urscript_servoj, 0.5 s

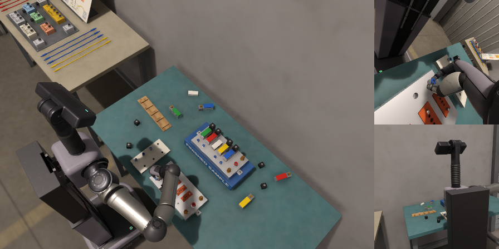R joints 104 82 54 127 -65 -61 -79, 295 -170 892, -2 -3 -100, -36 93 -3, 3, tips 13 27 104, 14 47 105, 5 38 53, -8 36 47. Torso joints 796. Base. Camera 65 -663 2323, 33 39 -86, 81 -59 4
servoj([1.8193, 1.4238, 0.9481, 2.2230, -1.1284, -1.0705, -1.3713])
rq_move(244)
set_thumb([0.013, 0.027, 0.104])
set_index([0.014, 0.047, 0.105])
set_middle([0.005, 0.038, 0.053])
set_ring([-0.008, 0.036, 0.047])
set_torso([0.796])
set_base([0.000, 0.000, 0.0000])

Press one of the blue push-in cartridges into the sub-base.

servoj([1.8239, 1.4276, 0.9486, 2.2255, -1.1294, -1.0761, -1.3683])
rq_move(236)
set_thumb([0.013, 0.024, 0.104])
set_index([0.013, 0.050, 0.105])
set_base([0.000, 0.000, -0.0001])
